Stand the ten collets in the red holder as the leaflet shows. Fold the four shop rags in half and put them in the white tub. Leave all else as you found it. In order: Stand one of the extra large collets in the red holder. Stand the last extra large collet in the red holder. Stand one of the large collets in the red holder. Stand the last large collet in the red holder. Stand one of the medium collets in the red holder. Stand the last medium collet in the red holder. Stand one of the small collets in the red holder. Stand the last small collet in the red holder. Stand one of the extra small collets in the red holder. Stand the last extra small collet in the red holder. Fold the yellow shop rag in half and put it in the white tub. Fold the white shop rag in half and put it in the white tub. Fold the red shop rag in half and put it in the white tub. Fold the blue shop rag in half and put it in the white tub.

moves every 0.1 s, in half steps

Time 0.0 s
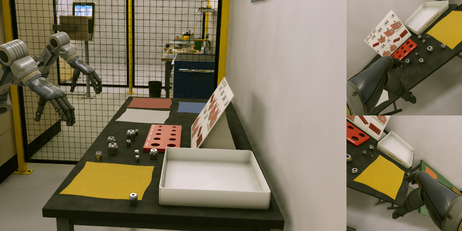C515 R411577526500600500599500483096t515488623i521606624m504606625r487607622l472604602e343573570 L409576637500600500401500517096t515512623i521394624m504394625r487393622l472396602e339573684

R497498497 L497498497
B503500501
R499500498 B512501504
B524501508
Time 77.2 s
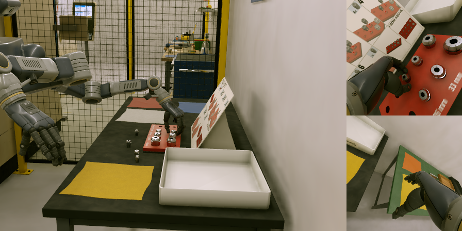C515 R424579458500600500594500466096t515488623i521606624m504606625r487607622l472604602e426537532 L506623643500600500413500550036t515480624i524428626m507429626r490458558l478459552e409585665

Lr500501503l501502506
Lr500502503
Lr500502504l501501504
Lr500501503
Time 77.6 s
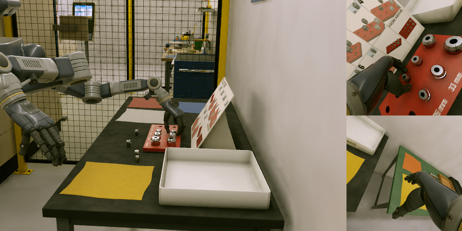C515 R424579458500600500594500466096t515488623i521606624m504606625r487607622l472604602e426537532 L506623643500600500413500550037t515479624i524427626m507427626r490461563l479461558e409585665

Lr500500502
Lr500499501
Lr500499501
hold
L497498497
L497498495
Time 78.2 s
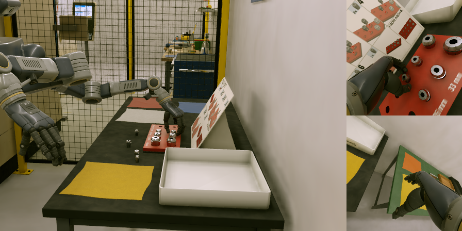C515 R424579458500600500594500466096t515488623i521606624m504606625r487607622l472604602e426537532 L506623643500600500413500550037t515479624i524427626m507427626r490460566l479461560e409585665

hold
hold
hold
L498480499
L495460496
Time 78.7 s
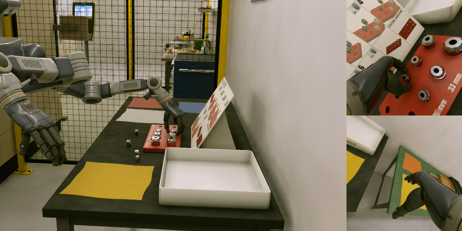C515 R424579458500600500594500466096t515488623i521606624m504606625r487607622l472604602e426537532 L506622643500600500413500550037t515479624i524427626m507427626r490460566l479461560e409584665

L484444489
L470442481
L450460470
L435484459e463514523
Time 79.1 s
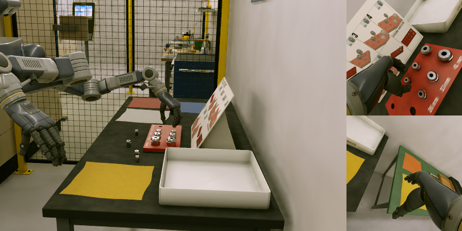C515 R424579458500600500594500466096t515488623i521606624m504606625r487607622l472604602e426537532 L500611639501600500413500550037t515479624i524427626m507427626r490460566l479461560e406583668

L427498455499500502500
L425500454
L425500454
L427498455
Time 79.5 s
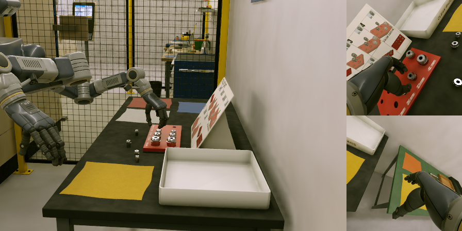C515 R424579458500600500594500466096t515488623i521606624m504606625r487607622l472604602e426537532 L484611629500600500413500550037t515479624i524427626m507427626r490460566l479461560e396588672

L427498455e467518507
L428500453e467516506
L427498455e470516502
L429500456e473518501
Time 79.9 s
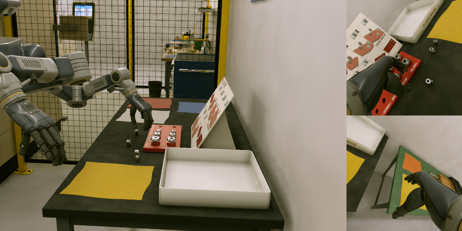C515 R424579458500600500594500466096t515488623i521606624m504606625r487607622l472604602e426537532 L468611619500600500413500550037t515479624i524427626m507427626r490460566l479461560e388593673

L440514463e474522497
L454526471e475526493
L474532482e479524492
L489530493
